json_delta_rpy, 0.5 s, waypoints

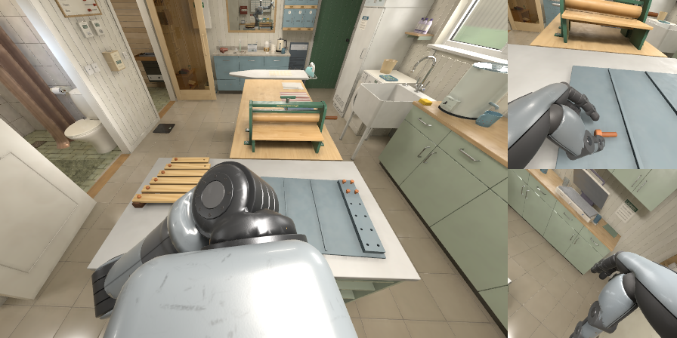R 585 -68 490, 0 0 -100, 100 0 0, 96, tips 17 -13 122, 29 106 123, 6 107 125, -18 107 121. L 186 490 49, 66 -9 -75, 4 -99 15, 13, tips 17 -26 123, 25 -67 125, 6 -44 75, -13 -40 67. Base. Head 83 45. Camera 60 81 738, 9 71 -70, 99 -12 0

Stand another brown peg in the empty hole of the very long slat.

{"right": {"position": {"x": 0.1, "y": 0.0, "z": -0.3}, "thumb": {"thumb_x": 0.0, "thumb_y": 0.1, "thumb_z": 0.0}, "index": {"index_x": 0.0, "index_y": -0.1, "index_z": 0.0}, "ring": {"ring_x": 0.0, "ring_y": -0.1, "ring_z": 0.0}}, "left": {"position": {"x": 5.8, "y": -1.6, "z": -23.3}, "rotation": {"roll": 0.0, "pitch": 0.0, "yaw": 2.1}, "grip": 0.13, "thumb": {"thumb_x": 0.1, "thumb_y": 0.2, "thumb_z": 0.0}, "index": {"index_x": 0.0, "index_y": -0.1, "index_z": 0.0}, "middle": {"middle_x": 0.0, "middle_y": 0.0, "middle_z": -0.6}, "ring": {"ring_x": 0.0, "ring_y": 0.0, "ring_z": -0.6}}}
